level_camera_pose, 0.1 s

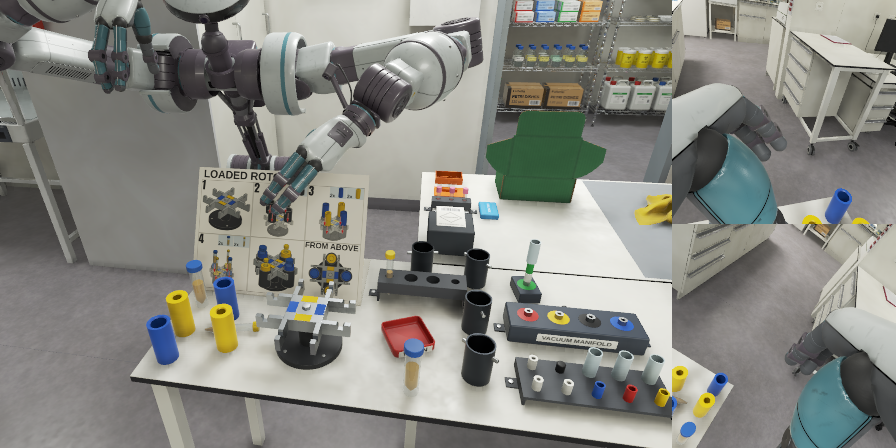R -394 180 922, 0 100 0, -15 0 -99, 119, tips 21 -14 152, 30 130 154, 6 130 155. L -106 354 755, -67 74 7, 19 8 98, 96, tips 22 3 153, 30 -114 154, 6 -113 154. Base. Camera 698, -1 50 87, 100 3 0
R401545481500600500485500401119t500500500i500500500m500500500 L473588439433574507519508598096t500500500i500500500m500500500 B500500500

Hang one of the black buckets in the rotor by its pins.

L484594438439579495501507600079t500490500i500510500m500511500
